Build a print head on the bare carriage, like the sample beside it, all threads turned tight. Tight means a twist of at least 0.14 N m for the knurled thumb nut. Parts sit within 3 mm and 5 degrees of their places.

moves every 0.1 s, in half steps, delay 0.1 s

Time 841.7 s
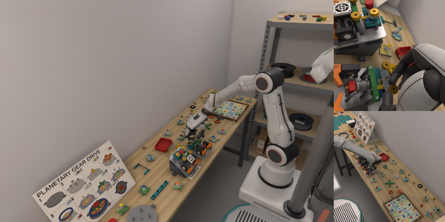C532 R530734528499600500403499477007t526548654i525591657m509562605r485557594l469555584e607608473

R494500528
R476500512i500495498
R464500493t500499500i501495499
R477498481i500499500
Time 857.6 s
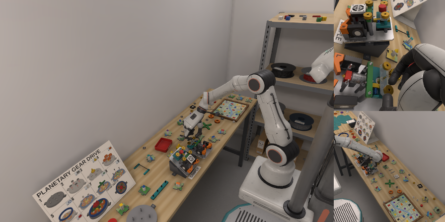C532 R527734529500600500412499453010t524544654i525589657m509562605r486557593l470556584e602612479

Rr500500501
R501498498t500505500i500495500
hold
Rt500499500i500495500
Rt500499500i500499500
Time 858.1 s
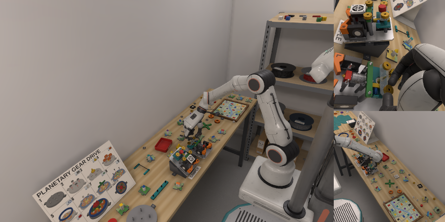C532 R527734529500600499412499453008t524545655i525585657m509562605r486557594l470556584e602612479

Rt501507497i501492496m500500498r500500498l500500499
Rt502516493i503486492m500500495r500500496l501500496
Rt503521490i504481489r500500496
R501498498500504500500m500500495r500500496l501501496
R503498499501518498500t502520491m500500496r500500496l501501496
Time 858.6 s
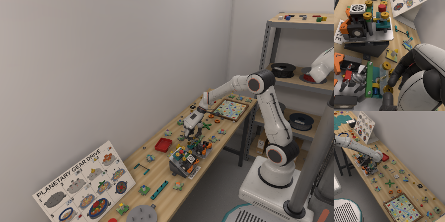C532 R527734529500600499411499454004t525547654i526583656m509562600r486557589l470556580e603612479

R503498499500534500500m500500496r500500496
R503498499502542501500m500500496r500501496l500501497
R503500499502542501500m500500496r500501496l500501497
R502500501502542501500t506520491m500500496r499501496l500501497
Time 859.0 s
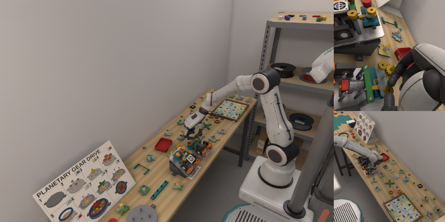C532 R528734529500600499402500481004t521548654i526583656m509562594r487557584l470557576e606609473

R502500501500542500500m500501496r499501496l500501497
R502500501500542500500
R503500499503540499500
R503500497503524499500t508520490i502483491m500501498r500502499l500501499
